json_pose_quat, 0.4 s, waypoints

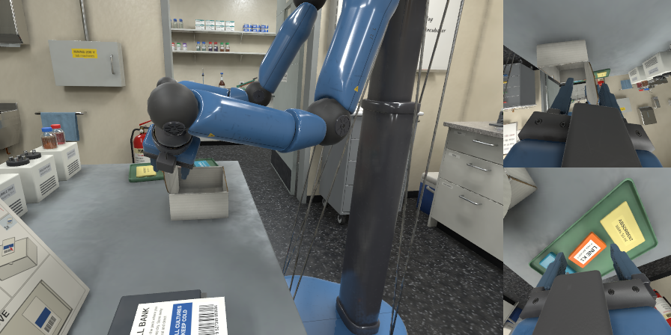R 567 -264 879, 3 4 -100, 96 -29 2, 85. L 509 205 954, 12 -74 -66, 95 -10 29, 50. Base. Camera 434 840 1152, -15 -94 -30, -99 15 2
{"right": {"position": [0.567, -0.264, 0.879], "rotation": [0.006, -0.801, -0.598, -0.023], "gripper": 0.085}, "left": {"position": [0.509, 0.205, 0.954], "rotation": [0.360, 0.713, 0.567, -0.200], "gripper": 0.050}, "base": [0.000, 0.000, 0.000]}

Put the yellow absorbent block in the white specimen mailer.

{"right": {"position": [0.644, -0.286, 0.869], "rotation": [0.002, -0.672, -0.741, -0.007]}, "left": {"position": [0.532, 0.161, 0.974], "rotation": [0.348, 0.590, 0.642, -0.344]}, "base": [-0.001, 0.000, 0.000]}
